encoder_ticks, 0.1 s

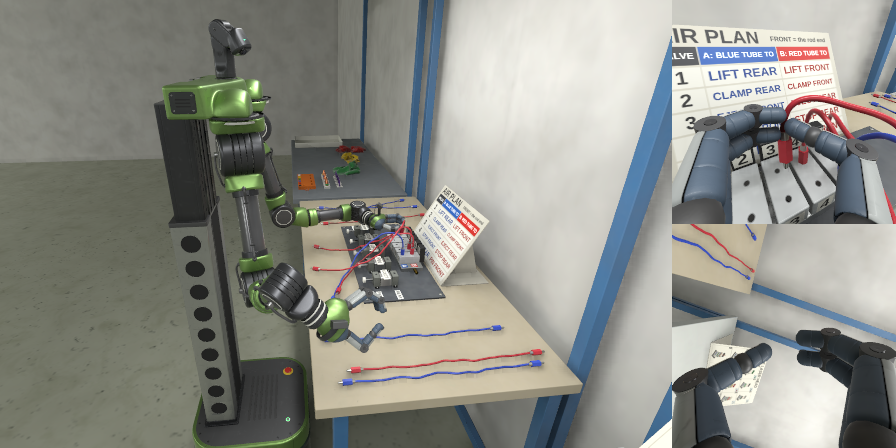R joints 74 13 114 40 -101 -80, 406 -611 281, 97 18 -17, 8 42 91, 23, tips 0 -21 129, 12 20 131, -12 20 130. L joints 11 7 84 85 -74 -2, 679 150 153, 92 -39 -1, -39 -91 -11, 0, tips 0 9 129, 12 -7 130, -12 -10 130. Torso joints 660. Base. Camera 229 -1274 804, 10 91 -40, 99 -11 0
2892,2198,3350,2503,901,1138,23,0,-21,129,12,20,131,-12,20,130,2175,2130,3004,3015,1202,2029,0,0,9,129,12,-7,130,-12,-10,130,660,0,0,2048

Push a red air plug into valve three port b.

2892,2197,3349,2504,902,1138,24,0,-21,129,12,20,130,-12,20,130,2167,2146,2963,3010,1242,2012,0,0,2,125,12,-1,127,-12,-5,128,660,0,0,2048
